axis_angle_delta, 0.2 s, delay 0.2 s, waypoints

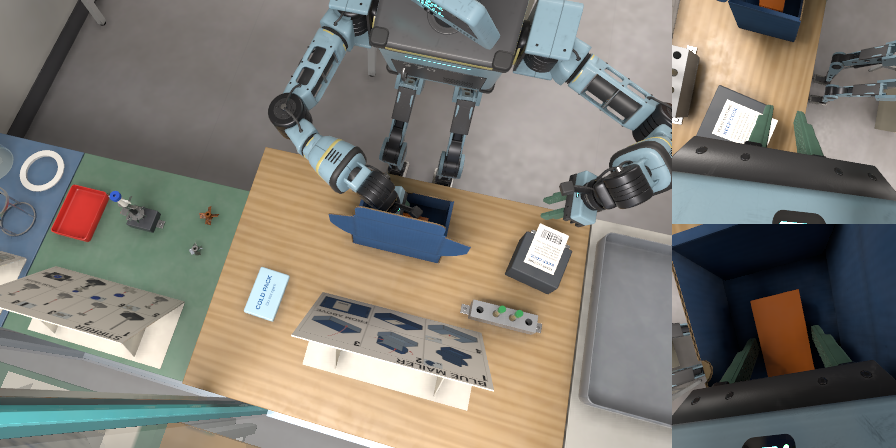R 534 17 28, -2 38 -93, 100 3 -1, 74. L 458 341 177, 0 -47 -88, -100 -1 0, 30. Base. Camera 1000 63 1337, -30 -16 -94, -29 95 -7

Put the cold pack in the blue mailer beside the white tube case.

right position: 0.3 -1.0 7.0; rotation: 0.09 -0.39 -0.91 0.1; gripper: 10.8
left position: 0.0 0.0 0.0
